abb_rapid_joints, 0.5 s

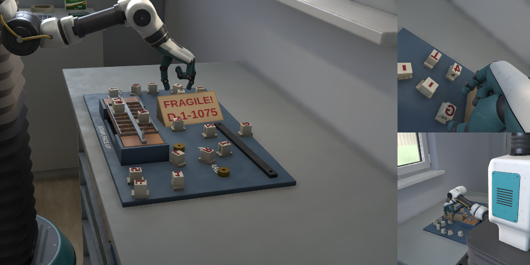R joints 29 -3 80 -1 -72 -4, 598 -198 78, 0 0 -100, 100 8 0, 28, tips 15 17 124, 15 77 126, 6 44 74, -10 40 66, -22 39 60. Torso joints 412. Base. Camera 427 -1546 548, 16 90 -41, 99 -15 5
MoveAbsJ [28.8,-3.4,80.4,-0.7,-71.7,-4.1], vmax, fine, tool0;
g_MoveTo 28.1;
Set_thumb [15.2,17.0,124.5];
Set_index [15.2,76.6,125.7];
Set_middle [6.3,43.6,74.2];
Set_ring [-10.1,40.0,66.0];
Set_little [-21.5,38.8,59.8];
Set_torso [411.6];
Set_base [0.0,0.0,0.0];

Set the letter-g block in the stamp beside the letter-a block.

MoveAbsJ [28.2,-3.3,80.2,-0.7,-70.7,-4.1], vmax, fine, tool0;
g_MoveTo 28.2;
Set_thumb [15.2,16.6,124.4];
Set_index [15.2,76.4,125.7];
Set_middle [6.1,43.1,74.2];
Set_little [-21.3,38.8,59.8];
Set_base [0.1,0.1,0.0];
